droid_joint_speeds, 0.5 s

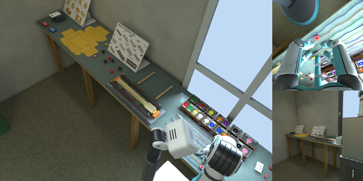R joints -11 7 140 0 33 11, 390 66 139, 0 0 -100, 100 0 0, 40, tips 0 -28 147, 27 -9 146, 16 23 147, -16 23 147, -26 -8 146. Torso joints 754. Base. Camera -304 44 1446, 45 43 -78, 73 -69 3

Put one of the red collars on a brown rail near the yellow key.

[0.03, 0.33, 0.01, 0.00, -0.34, -0.03, 0.75, 0.000, 0.000, 0.000, 0.000, 0.000, 0.000, 0.000, 0.000, 0.000, 0.000, 0.000, 0.000, 0.000, 0.000, 0.000, 0.000, 0.000, 0.000, 0.000]
